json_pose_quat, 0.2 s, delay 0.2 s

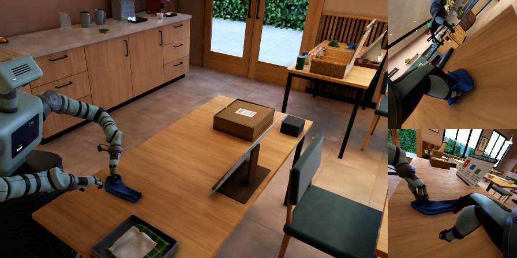R 458 -101 107, -14 49 -86, 91 40 8, 54, tips 8 6 104, 17 76 105, 4 70 105. L 477 77 18, 11 -29 -95, -34 89 -31, 1, tips 14 -30 106, 18 -44 106, 5 -44 106. Base. Camera 1017 -1014 968, -13 86 -50, 99 16 2
{"right": {"position": [0.458, -0.101, 0.107], "rotation": [0.195, -0.518, -0.814, -0.175], "gripper": 0.054, "thumb": [0.008, 0.006, 0.104], "index": [0.017, 0.076, 0.105], "middle": [0.004, 0.070, 0.105]}, "left": {"position": [0.477, 0.077, 0.018], "rotation": [0.030, -0.180, 0.971, -0.155], "gripper": 0.001, "thumb": [0.014, -0.030, 0.106], "index": [0.018, -0.044, 0.106], "middle": [0.005, -0.044, 0.106]}, "base": [0.000, 0.000, 0.000]}

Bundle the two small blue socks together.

{"left": {"position": [0.478, 0.075, 0.017], "gripper": 0.000, "thumb": [0.018, -0.070, 0.083], "index": [0.015, -0.018, 0.091], "middle": [0.004, -0.030, 0.098]}}
